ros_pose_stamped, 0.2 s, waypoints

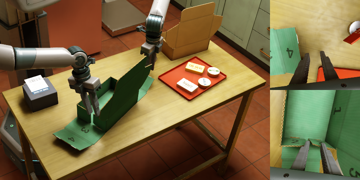R 639 -148 81, 27 8 -96, 94 21 28, 32. L 564 271 42, 0 -1 -100, -20 98 -1, 30. Base. Camera 1473 -833 1148, -50 56 -66, 71 70 6
right_pose: {position: {x: 0.6392, y: -0.1485, z: 0.0808}, orientation: {x: 0.616, y: 0.775, z: 0.114, w: 0.081}}
right_gripper: {position: 0.0315}
left_pose: {position: {x: 0.5640, y: 0.2709, z: 0.0417}, orientation: {x: 0.099, y: -0.995, z: 0.004, w: 0.001}}
left_gripper: {position: 0.0303}
base: {forward: 0.0000, left: 0.0000, turn_left: 0.000}

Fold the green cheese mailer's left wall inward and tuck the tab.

right_pose: {position: {x: 0.6360, y: -0.1513, z: 0.0591}, orientation: {x: 0.618, y: 0.777, z: 0.099, w: 0.069}}
right_gripper: {position: 0.0344}
left_pose: {position: {x: 0.5651, y: 0.2704, z: 0.0294}, orientation: {x: 0.099, y: -0.995, z: 0.003, w: 0.000}}
left_gripper: {position: 0.0304}
base: {forward: -0.0004, left: 0.0006, turn_left: 0.000}
